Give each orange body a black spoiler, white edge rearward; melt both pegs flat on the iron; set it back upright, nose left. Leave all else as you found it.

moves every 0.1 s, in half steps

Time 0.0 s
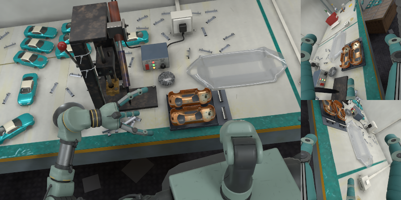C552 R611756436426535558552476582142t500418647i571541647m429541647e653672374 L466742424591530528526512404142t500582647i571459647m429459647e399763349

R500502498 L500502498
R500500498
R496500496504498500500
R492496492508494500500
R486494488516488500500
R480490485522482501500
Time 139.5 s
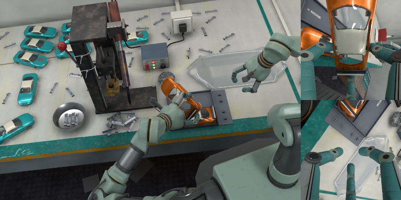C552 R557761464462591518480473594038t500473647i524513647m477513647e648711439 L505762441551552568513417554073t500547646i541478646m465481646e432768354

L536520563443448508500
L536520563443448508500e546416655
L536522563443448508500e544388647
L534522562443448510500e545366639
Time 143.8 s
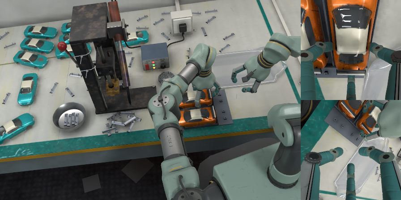C552 R557761464462591518480473594038t500473647i524513647m477513647e648711439 L521790474500600500443499582075t500549646i542478646m465481645e485729414

Lt500503500i502499500m497498501
Lt500503500i503498500m496497501
Lt500503500i503497500m490493501
Lt500501500i501498500m488492501
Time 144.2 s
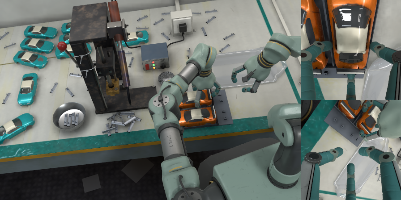C552 R557761464462591518480473594038t500473647i524513647m477513647e648711439 L521790474499600500443499582082t500552646i545475646m463479645e485729414

Lt500499500i499499500m488493501
Lm497498500
R498500498 Lm501501500
hold
hold
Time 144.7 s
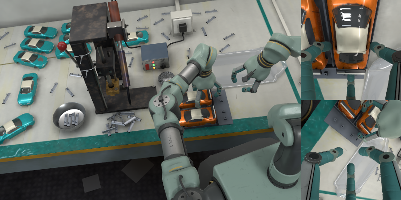C552 R557761464462591518480473594038t500473647i524513647m477513647e648711439 L521791474499600500443499582088t500551646i545474646m455474646e485729414

hold
L498498498
L498496498
L498490496
L498476496
L497460492502500498500
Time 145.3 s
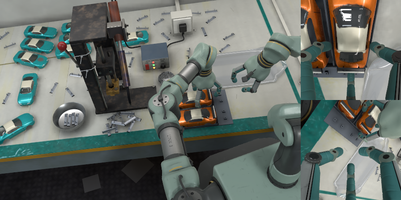C552 R557761464462591518480473594038t500473647i524513647m477513647e648711439 L521789474499600500443499582088t500551646i545474646m455474646e484729414

L486444477506500496500
L475438456510500495500
L457442431517500491500
L446448412521500489500e357510446
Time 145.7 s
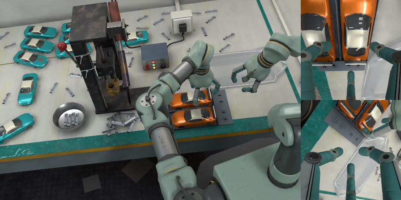C552 R557761464462591518480473594038t500473647i524513647m477513647e648711439 L518780469501600506443496582088t500551646i545474646m455474646e472725412

L437456397523502486500e350524430
L433458387525502486500
L430460383527502484500
L430458381527502486500
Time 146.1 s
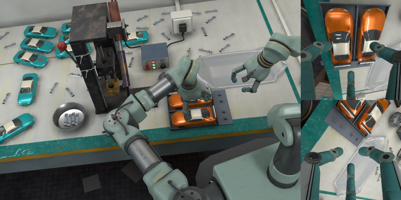C552 R557761464462591518480473594038t500473647i524513647m477513647e648711439 L508772452509598520443488581088t500551646i545474646m455474646e448729399

L432460385525502486500
L435462389525502486500
L446470408521502487500
L459478429515502491500
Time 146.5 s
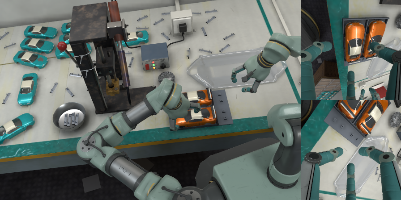C552 R557761464462591518480473594038t500473647i524513647m477513647e648711439 L497765435517592535442481580088t500551646i545474646m455474646e429732381

L477486458508502495500
L489494479
hold
hold
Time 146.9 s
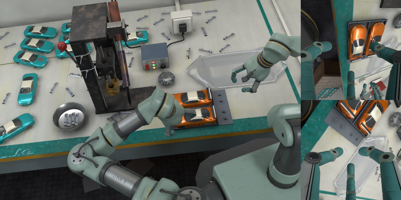C552 R557761464462591518480473594038t500473647i524513647m477513647e648711439 L494763430520591538443479579088t500551646i545474646m455474646e425732374

hold
hold
hold
L502502500
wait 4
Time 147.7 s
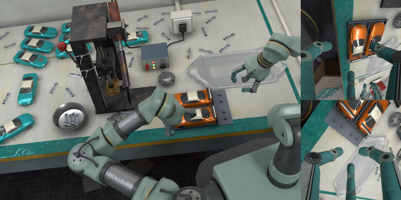C552 R557761464462591518480473594038t500473647i524513647m477513647e648711439 L494763430520591538443479579088t500551646i545474646m455474646e425732375

hold
hold
hold
hold
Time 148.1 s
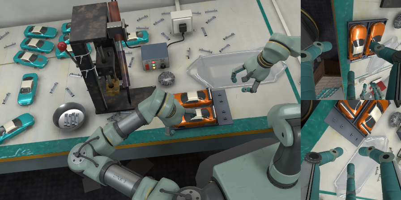C552 R557761464462591518480473594038t500473647i524513647m477513647e648711439 L494763430520591538443479579088t500551646i545474646m455474646e425732375

hold
hold
hold
hold
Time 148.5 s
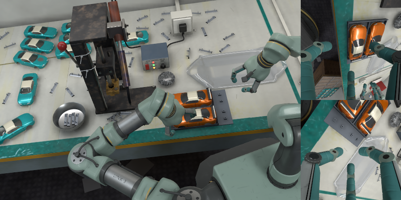C552 R557761464462591518480473594038t500473647i524513647m477513647e648711439 L494763430520591538443479579088t500551646i545474646m455474646e425732375

done
